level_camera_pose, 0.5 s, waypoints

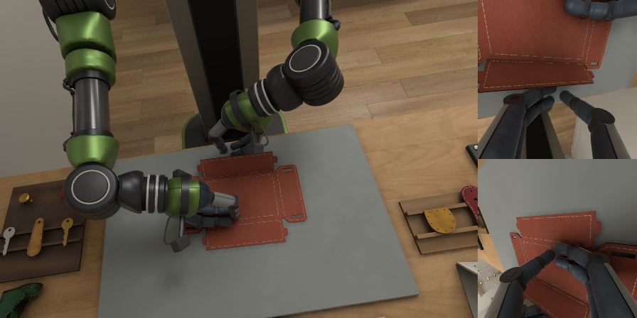R -66 555 198, 54 84 4, -84 54 -7, 0, tips 0 -12 145, 12 4 143, -12 3 143. L -61 536 332, -37 93 -4, -92 -37 -8, 6, tips 0 12 145, 12 -10 146, -12 -11 147. Base. Camera 580, -7 87 50, 100 8 0
R483639300554584504416554493000t500500500i500500500m500500500 L485634333463593496408463492006t500500500i500500500m500500500 B500500500

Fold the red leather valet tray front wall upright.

R484641300554584505416554493022t500500501i500523507m500524507 L486629322463593496408463492007i500497500m500499499
